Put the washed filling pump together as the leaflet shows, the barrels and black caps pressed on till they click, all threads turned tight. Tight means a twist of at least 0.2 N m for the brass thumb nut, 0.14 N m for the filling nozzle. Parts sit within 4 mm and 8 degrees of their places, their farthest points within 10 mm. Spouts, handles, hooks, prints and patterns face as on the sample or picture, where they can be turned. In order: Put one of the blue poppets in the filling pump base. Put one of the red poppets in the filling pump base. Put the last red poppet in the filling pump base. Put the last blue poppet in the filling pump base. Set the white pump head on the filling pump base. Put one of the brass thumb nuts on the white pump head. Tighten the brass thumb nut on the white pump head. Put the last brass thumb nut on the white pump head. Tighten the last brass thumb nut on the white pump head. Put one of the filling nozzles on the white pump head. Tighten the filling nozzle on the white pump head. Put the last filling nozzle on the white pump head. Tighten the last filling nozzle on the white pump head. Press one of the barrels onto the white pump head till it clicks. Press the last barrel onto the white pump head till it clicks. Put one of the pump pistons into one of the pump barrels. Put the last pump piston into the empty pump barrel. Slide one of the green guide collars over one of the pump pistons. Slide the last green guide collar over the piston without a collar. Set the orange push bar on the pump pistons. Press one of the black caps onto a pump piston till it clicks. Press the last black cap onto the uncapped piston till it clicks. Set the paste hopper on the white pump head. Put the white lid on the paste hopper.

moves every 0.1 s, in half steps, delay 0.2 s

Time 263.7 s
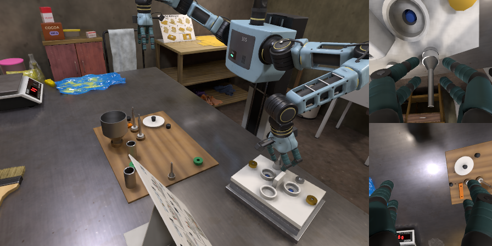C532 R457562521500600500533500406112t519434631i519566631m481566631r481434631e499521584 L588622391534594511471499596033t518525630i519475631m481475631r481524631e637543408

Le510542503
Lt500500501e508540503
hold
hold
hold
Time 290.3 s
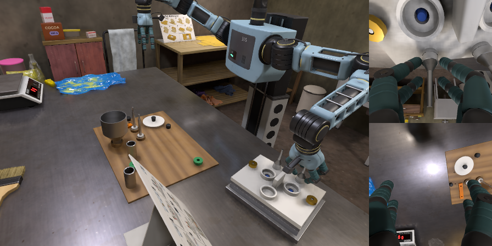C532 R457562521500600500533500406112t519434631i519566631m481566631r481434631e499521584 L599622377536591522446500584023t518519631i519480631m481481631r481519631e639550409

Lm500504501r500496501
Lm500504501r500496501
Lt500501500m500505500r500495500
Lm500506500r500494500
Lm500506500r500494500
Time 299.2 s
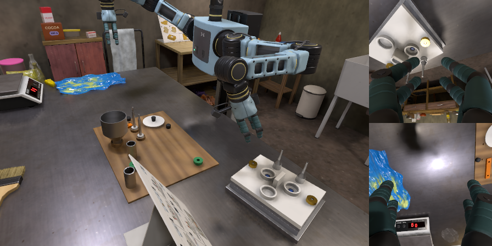C532 R412562539500600500534500406112t519434631i519566631m481566631r481434631e454521602 L556597394543590503493500600033t519524631i519475631m481476631r481524631e599548431

L457504496499482506500e470500476
L426510492497470510500r500507500e448490463
L404518489496462515500e438490458
L390522491496458515500
L386524489494458517500
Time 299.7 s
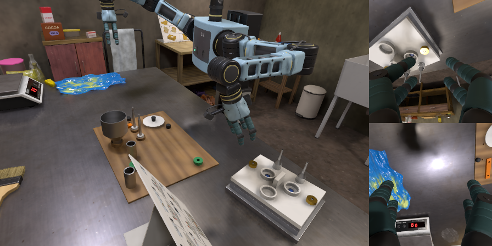C532 R412562539500600500534500406112t519434631i519566631m481566631r481434631e454521602 L545599392537592508478500598047t519532631i519468631m481469631r481532631e591547425

L386524489494458515500
L386524489492458515500
L384524490490456515500
L384524490490456515500
L382524490488456514500
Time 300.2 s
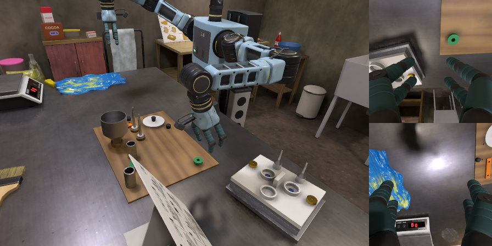C532 R412562539500600500534500406112t519434631i519566631m481566631r481434631e454521602 L518604390523596514448500585048t519532631i519468631m481468631r481532631e574552417

L382524490488458514500
L382524490487458512500
L382522490485458512500
L382524490485458512500
L383526488483456510500e404516507
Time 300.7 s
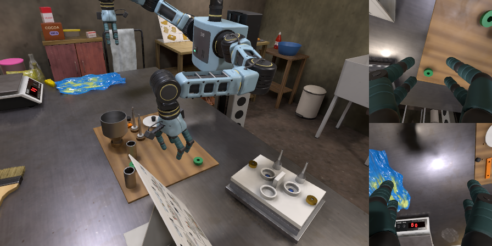C532 R412562539500600500534500406112t519434631i519566631m481566631r481434631e454521602 L492610387510599512423500563048t519532631i519468631m481468631r481532631e555559414

L388530489483456510500
L395532488483458508500
L416536493485464508500
L441536496487470506500
L469526498490482503500
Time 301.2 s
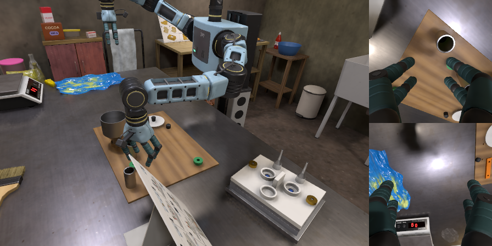C532 R412562539500600500534500406112t519434631i519566631m481566631r481434631e454521602 L467618384502600504407500536048t519532631i519468631m481468631r481532631e535563417

hold
hold
hold
hold
L499512504
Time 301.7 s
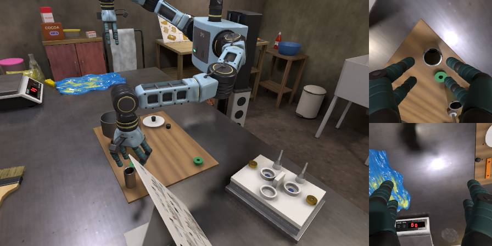C532 R412562539500600500534500406112t519434631i519566631m481566631r481434631e454521602 L463621383500600500404500528048t519532631i519468631m481468631r481532631e532564418

L497524505
L497536505
L498536502
L500524502
L502510502498498502500
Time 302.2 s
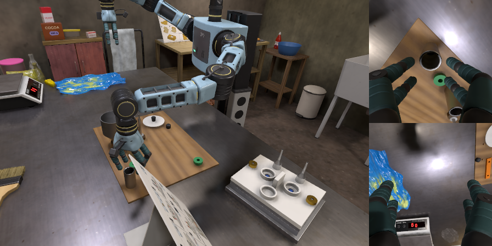C532 R412562539500600500534500406112t519434631i519566631m481566631r481434631e454521602 L462627384501600500404500528048t519532631i519468631m481468631r481532631e530566419

hold
L503498504t500495500i500505500m500505500r500495500
hold
Lt500495500
Lt500495500i500505500m500504500r500495500
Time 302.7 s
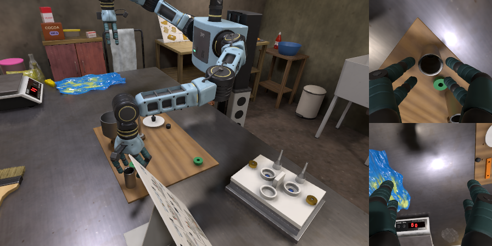C532 R412562539500600500534500406112t519434631i519566631m481566631r481434631e454521602 L462628384500600500404500527040t519528631i519471631m481472631r481529631e531567419

Lt500496500i500505500m500504500r500495500
Lt500496500m500504500
Lt500498500i500501500m500504500r500496500
Lt500501500i500499500m500504500r500496500
Lm500504500r500496500
Lm500504500r500496500
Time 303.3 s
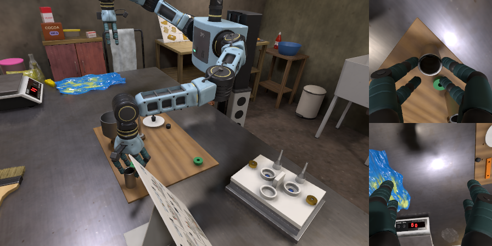C532 R412562539500600500534500406112t519434631i519566631m481566631r481434631e454521602 L462628384500600500404500527035t519525631i519474631m481480631r481520631e531567419

Lm500504500r500496500
Lm500504500r500496500
Lm500501500r500496500
Lm500498500r500496500
Lr500496500
Lr500499500
Lt500488496i500519494m500518493r500484493
Lt500495500i500505500m500504500r500496500
Lt500501500i500499500m500502501
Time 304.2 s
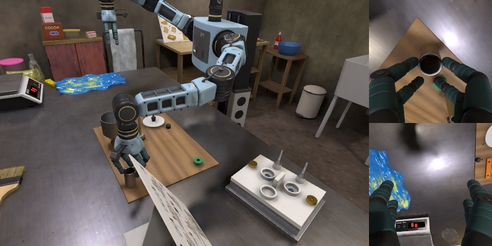C532 R412562539500600500534500406112t519434631i519566631m481566631r481434631e454521602 L462628384500600500404500527032t519523630i519476631m481484630r481511630e531567419

Lt500502501m500499503r500501503
Li500499500r500499502
Lm500503501r500497501
Lm500504500r500496500
Lm500505500r500497500
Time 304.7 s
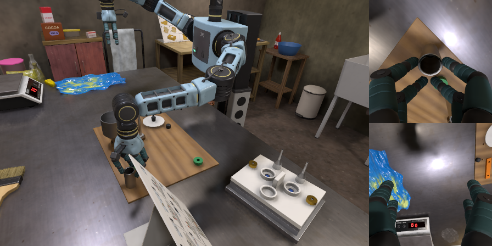C532 R412562539500600500534500406112t519434631i519566631m481566631r481434631e454521602 L462628384500600500404500527035t519525631i519474631m481490631r481505631e531567419

Lm500505500
Lt500498500i500502500m500505499r500498499
Lt500484495i500522493m500521489r500479488
Lt500495500i500504500m500504499r500498499
Lt500492497i500513496m500514493r500486493
Lt500480492i500531486m500530480r500470480
Lt500469484i500545472m500542464r500459463
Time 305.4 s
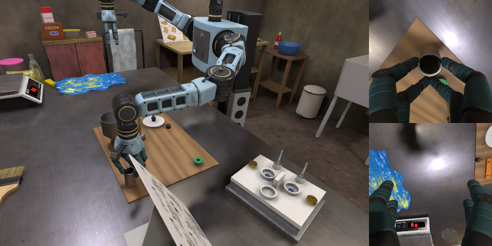C532 R412562539500600500534500406112t519434631i519566631m481566631r481434631e454521602 L462628384500600500404500527031t519522631i519476631m481493631r481505631e531567419

Lt500470484i500546470m500542462r500459461
Lt500470484i500546470r500459461
L502490502t499471485
L502484502r500459462
L502476502
